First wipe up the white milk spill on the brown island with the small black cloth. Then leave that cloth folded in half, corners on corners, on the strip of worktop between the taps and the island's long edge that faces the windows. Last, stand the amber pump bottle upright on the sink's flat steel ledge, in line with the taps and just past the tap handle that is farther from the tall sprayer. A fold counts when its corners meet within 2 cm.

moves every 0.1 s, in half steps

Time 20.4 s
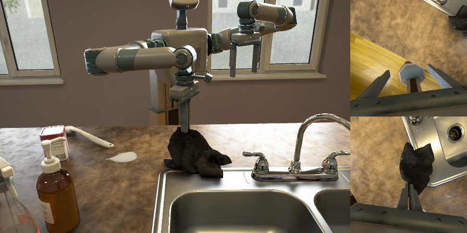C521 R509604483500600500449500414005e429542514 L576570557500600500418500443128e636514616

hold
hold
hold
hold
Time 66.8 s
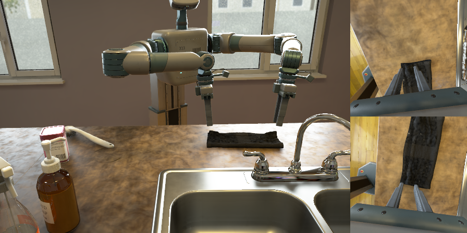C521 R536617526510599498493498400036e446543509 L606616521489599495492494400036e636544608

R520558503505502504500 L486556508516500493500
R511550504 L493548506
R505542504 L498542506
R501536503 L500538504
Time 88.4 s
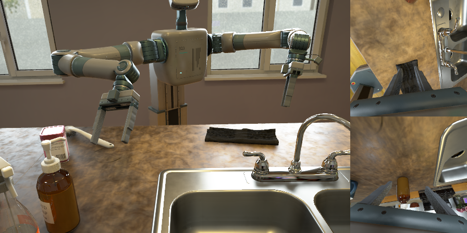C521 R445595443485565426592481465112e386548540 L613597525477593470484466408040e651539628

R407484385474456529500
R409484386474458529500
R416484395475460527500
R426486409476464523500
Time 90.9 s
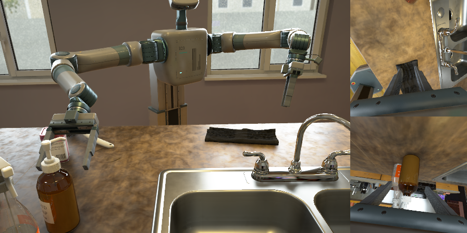C521 R425596409500547412600500500112e383550543 L613597525478593470484466407040e651539628

R504532435
R502530439
R501524447
R500522455
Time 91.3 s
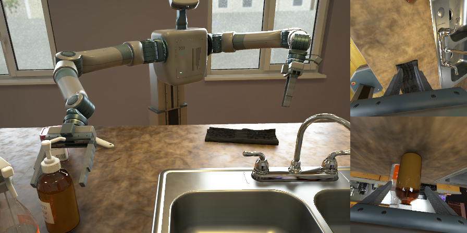C521 R425602398500547412600500500112e391549535 L613597525477593470484466407040e651539628

R501516464
R501512470
R502510479
R501506485
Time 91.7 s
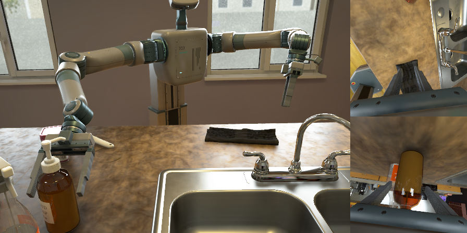C521 R425605393500547412600500500112e396550531 L613597525477593470484466407040e651539628

R500502494
hold
hold
R500496504500500500493
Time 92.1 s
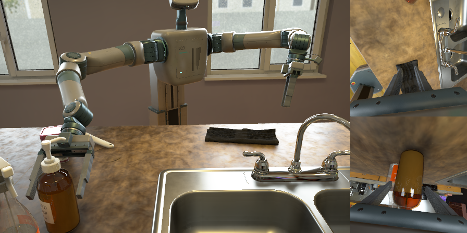C521 R425605392500547412600500500110e397550530 L613597525477593470484466407040e651539628

hold
R500496504500500500493
hold
R500496504500500500493
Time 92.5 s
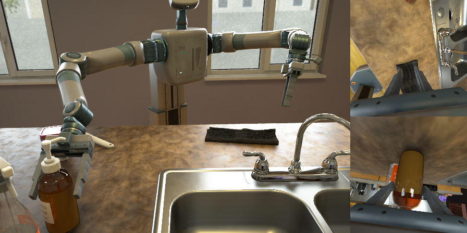C521 R425605392500547412600500500091e397550530 L613597525477593470484466407040e651539628

hold
R501496503500500500493
hold
R501496503500500500497
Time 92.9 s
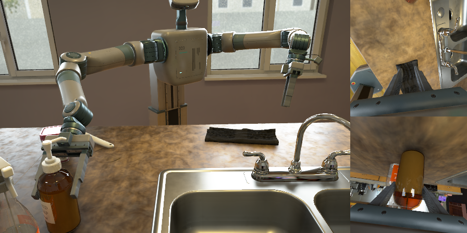C521 R425605392500547412600500500085e397550530 L613597525477593470484466407040e651539628

hold
hold
R500496504498500499504
hold
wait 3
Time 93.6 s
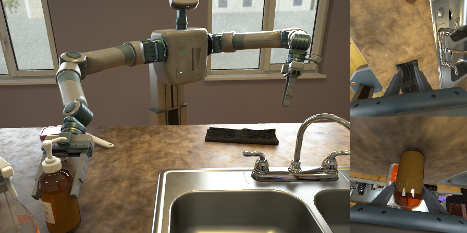C521 R425605392500547412600500500085e397550530 L613597525477593470484466407040e651539628

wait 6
R501496503500500500500
hold
hold
hold
R500496504
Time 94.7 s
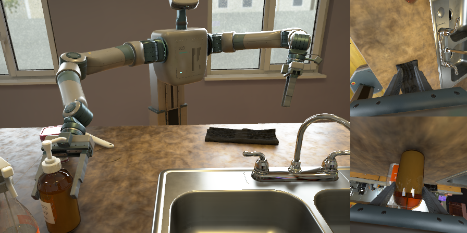C521 R425605392500547412600500500085e397550530 L613597525477593470484466407040e651539628

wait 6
R500494504
R500490504
R500484506
R502476507
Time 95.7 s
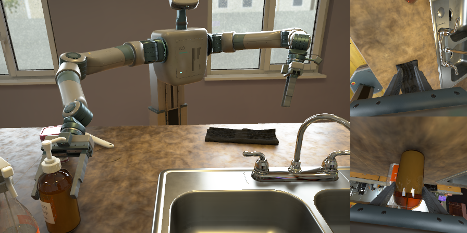C521 R425605392500547412600500500085e397550530 L613597525477593470484466407040e651539628

R502464511
R503454514
R504450519
R505448521
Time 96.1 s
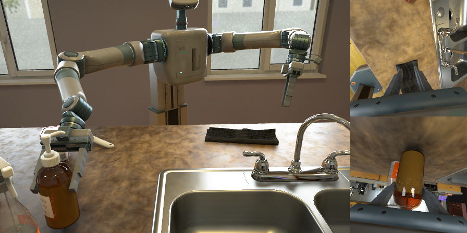C521 R425600393500548412600500500085e395548532 L613597525477593470484466407040e652539628

R504456519
R503466514
R503478510
hold
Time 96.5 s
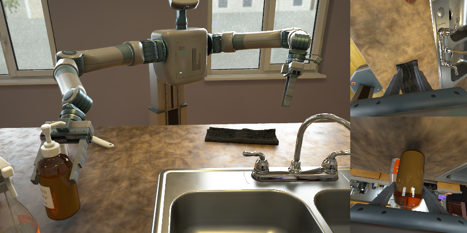C521 R425596395500547412600500500085e393548533 L613597525477593470484466407040e651539628

hold
hold
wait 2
R511490511
R526488516498498499500
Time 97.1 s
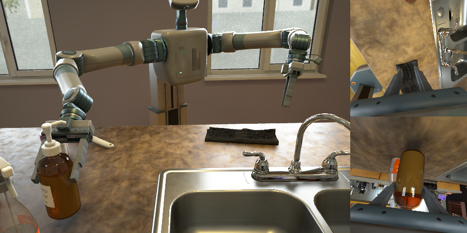C521 R425595395500547412600500500085e393548533 L613597525477593470484466407040e651539628

R553484529498494499500
R579482539498492499500
R605478549500488500500
R622476556500486500500e515490489
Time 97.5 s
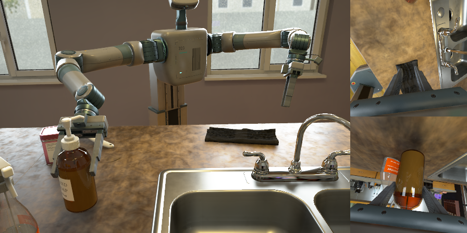C521 R438594401504547412600500505085e393548534 L613597525477593470484466407040e651539628

R633474560500484500500e519488484
R636474563498484499500e522488483
R638476564498484499500
R638482564498484499500
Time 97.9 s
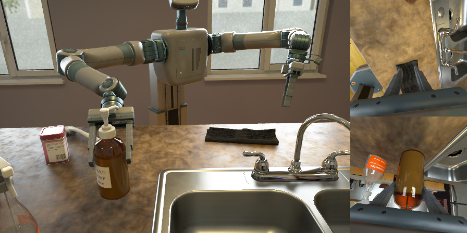C521 R460591410512547413599500513085e395546532 L614597525477593470484466407040e651539628

R638488564498484499500
R638494564500484500500
R638502564500484500500
R636506563500482500500e555494463
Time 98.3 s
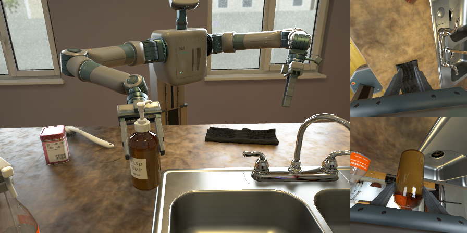C521 R482591419519547414598500522085e400545528 L613597525477593470484466407040e651539628

R636508563498482499500e559490463
R636510563498484499500
R637510566498484499500
R636510563500484500500
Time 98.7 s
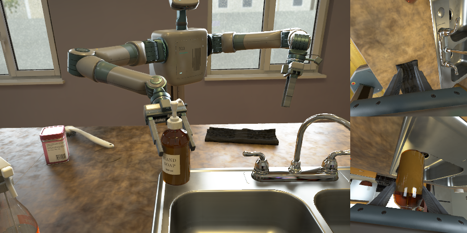C521 R504594428527547416595500530085e409544522 L613597525477593470484466407040e651539628

R638510564500484500500
R634510563500484500500
R624510561500484500500
R609508555500486500500e575498471
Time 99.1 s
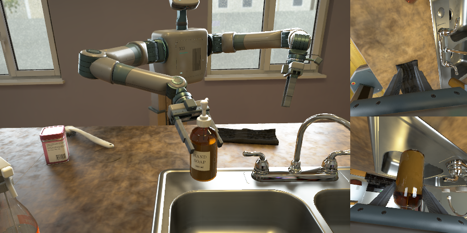C521 R526597437534547419592500538085e421545516 L614597525477593470484466407040e651539628

R584504543500490500500
R558500533498492499500
R533496521
hold
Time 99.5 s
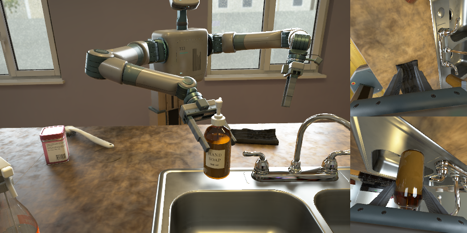C521 R535598441537547420591500542085e429545513 L614597525477593470484466407040e651539628

hold
R502492505500500500500
hold
hold
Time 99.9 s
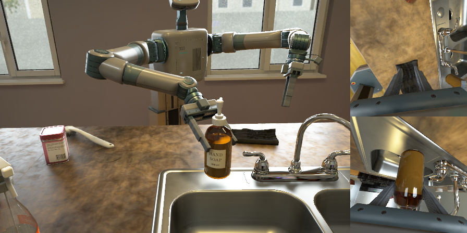C521 R536598442538547420591500543085e429545513 L613597525477593470484466407040e651539628

hold
R499494504
R498498506
R498502506
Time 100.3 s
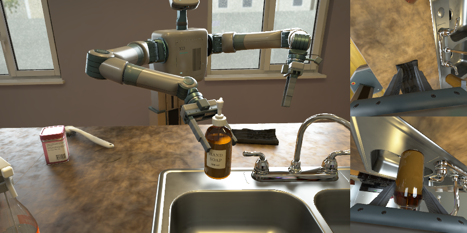C521 R536599441538547420591500542085e429545513 L613597525477593470484466407040e651539628

R500508506
R500512504
R500516504
R500516504
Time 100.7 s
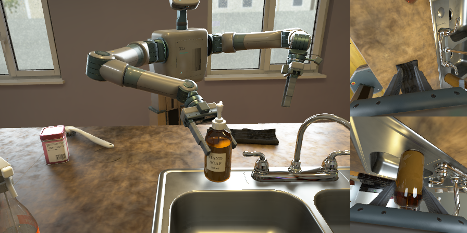C521 R536602441538547420591500542085e430546513 L614597525477593470484466407040e651539628

R500514506
R500508506
R500502506
R500498504
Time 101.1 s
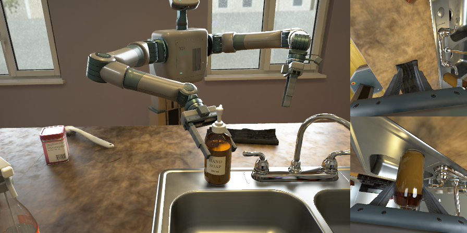C521 R536604442538547420591500542085e430548513 L613597525477593470484466407040e651539628

hold
hold
hold
R499496504500500500519
hold
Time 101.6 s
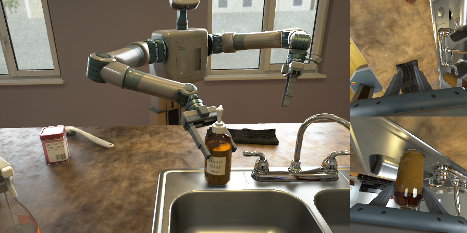C521 R536604441538547420591500543099e430548513 L613597525477593470484466407040e651539628

hold
hold
hold
hold
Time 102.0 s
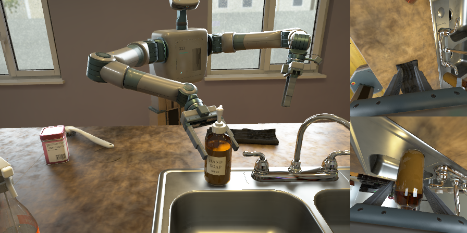C521 R536604441538547420591500543104e430548513 L613597525477593470484466407040e651539628

R500498504
hold
R498494510
R494490517
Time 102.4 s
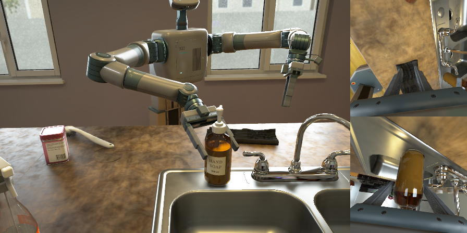C521 R536604442538547420591500542104e430548513 L613597525477593470484466407040e651539628

R489482528
R482474540
R478466552
R472456562
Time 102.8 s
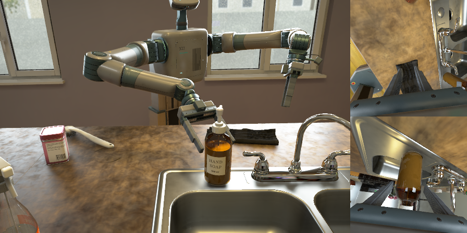C521 R533601448538547420591500543104e426547514 L613597525477593470484466407040e651539628

R469446569
R466436577e461470517
R466428577
R467426575
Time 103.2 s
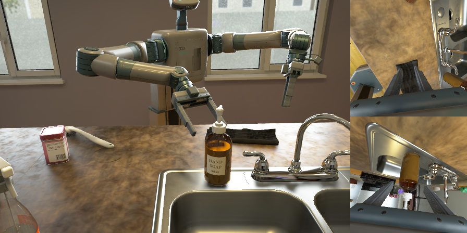C521 R527591459538547420591500543104e419543517 L613597525477593470484466407040e651539628

R471432564
R479448550
R486466531
R494482517
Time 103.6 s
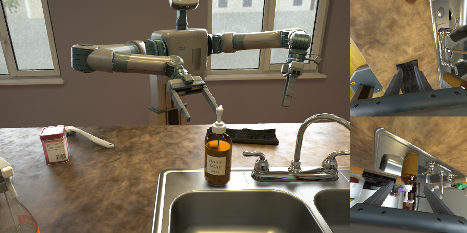C521 R524583467538547420590500543104e414540520 L613597525477593470484466407040e651539628

hold
hold
R500496504
hold
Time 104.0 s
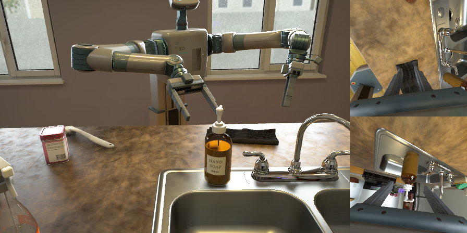C521 R524582467538547420591500543104e414540520 L613597525477593470484466407040e651539628

hold
hold
hold
hold
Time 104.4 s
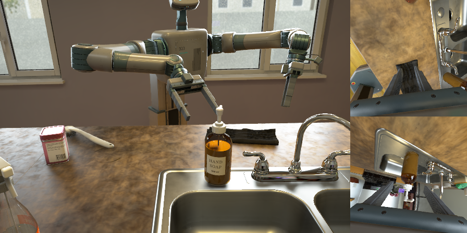C521 R524582467538547420591500542104e414540520 L613597525477593470484466407040e651539628

done
